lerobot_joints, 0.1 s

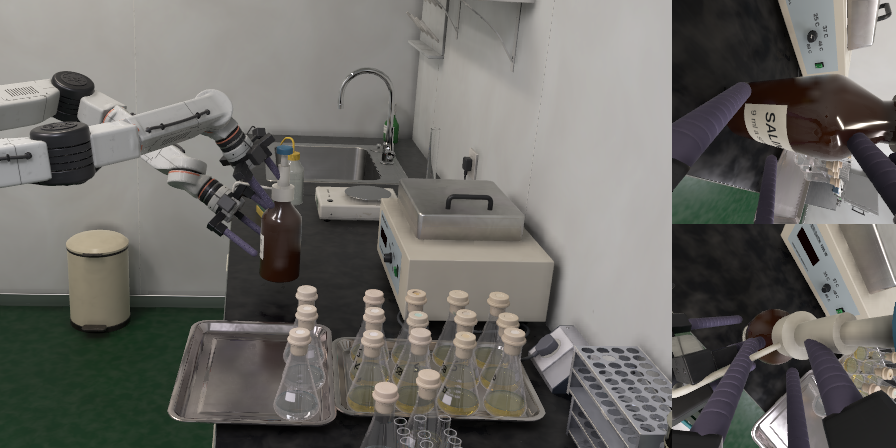R joints 96 -15 89 39 50 76 113, 818 231 1048, 58 16 -80, 77 21 60, 59. L joints 96 56 66 95 34 21 -36, 810 251 939, 80 -32 -51, 48 -19 86, 104. Torso joints 734. Camera 760 -1649 1643, 10 94 -33, 99 -9 5
{"right_j1.pos": 95.8, "right_j2.pos": -15.5, "right_j3.pos": 88.9, "right_j4.pos": 38.8, "right_j5.pos": 49.8, "right_j6.pos": 75.6, "right_j7.pos": 112.8, "right_grip.pos": 51, "left_j1.pos": 95.6, "left_j2.pos": 55.7, "left_j3.pos": 65.6, "left_j4.pos": 95.5, "left_j5.pos": 33.8, "left_j6.pos": 21.5, "left_j7.pos": -36.0, "left_grip.pos": 90, "t1.pos": 733.9}

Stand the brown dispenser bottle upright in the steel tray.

{"right_j1.pos": 97.1, "right_j2.pos": -9.4, "right_j3.pos": 87.3, "right_j4.pos": 49.4, "right_j5.pos": 47.4, "right_j6.pos": 78.2, "right_j7.pos": 119.3, "right_grip.pos": 39, "left_j1.pos": 95.3, "left_j2.pos": 55.2, "left_j3.pos": 66.2, "left_j4.pos": 97.3, "left_j5.pos": 32.1, "left_j6.pos": 21.3, "left_j7.pos": -35.3, "left_grip.pos": 72, "t1.pos": 734.4}
